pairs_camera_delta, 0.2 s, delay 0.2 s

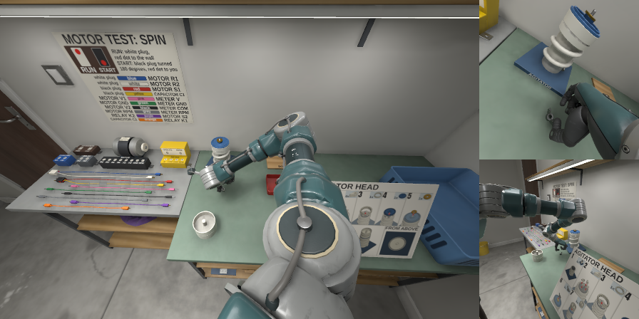R -82 128 792, 0 70 72, 33 -68 66, 16, tips 17 26 106, 17 69 107, 6 44 74, -10 40 66, -21 39 60. Base. Head -55 45. Camera 692, 0 -70 -71

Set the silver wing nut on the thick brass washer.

position x=+0 y=+12 z=+9 rotation rx=+0.1 ry=+0.1 rz=+0.2 grip=+1 thumb thumb_x=+0 thumb_y=+0 thumb_z=+0 index index_x=+0 index_y=+0 index_z=+0 middle middle_x=+0 middle_y=+0 middle_z=+0 ring ring_x=+0 ring_y=+0 ring_z=+1 little little_x=+1 little_y=+0 little_z=+0 | base forward=+0 left=+0 turn_left=+0.0
